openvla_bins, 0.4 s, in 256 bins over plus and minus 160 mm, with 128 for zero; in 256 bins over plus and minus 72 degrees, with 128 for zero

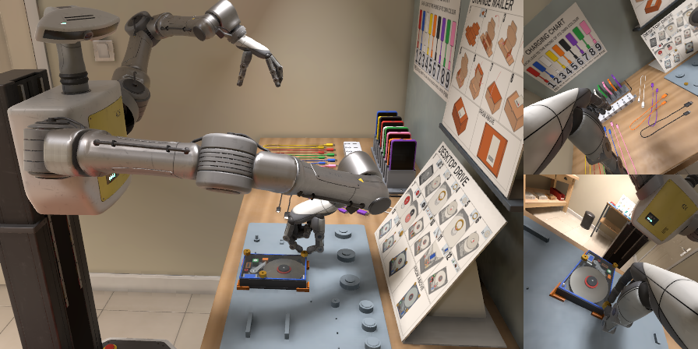R 100 180 1162, -2 92 38, -98 -10 19, 1, tips 17 38 123, 19 62 124, 7 48 69, -11 46 61. L -10 -292 1566, 3 93 38, -100 -1 9, 104, tips 9 10 133, 25 -112 135, 6 -113 135, -11 -113 131. Base. Camera 662, -2 -92 -38

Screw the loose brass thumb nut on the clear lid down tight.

130 128 127 130 212 162 0 128 128 128 128 128 128 128 129 127 128 129 127 128 128 128 128 128 128 255 128 128 128 128 128 128 128 128 128 128 128 128 128 128 128
